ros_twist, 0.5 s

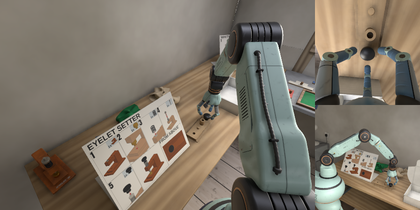R 334 -473 884, 0 0 -100, 93 -37 0, 58, tips 0 -37 147, 32 18 147, -32 19 146. Base. Camera 78 218 1503, 53 -56 -64, -72 -69 1

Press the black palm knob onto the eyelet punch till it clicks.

twist: {linear: {x: 0.000, y: -0.001, z: -0.028}, angular: {x: 0.00, y: 0.00, z: 0.00}}
gripper: {position: 0.022}
thumb: {thumb_x: 0.000, thumb_y: 0.030, thumb_z: -0.006}
index: {index_x: -0.032, index_y: -0.018, index_z: -0.008}
middle: {middle_x: 0.031, middle_y: -0.018, middle_z: -0.008}
cmd_vel: {linear: {x: 0.000, y: 0.000}, angular: {z: 0.000}}
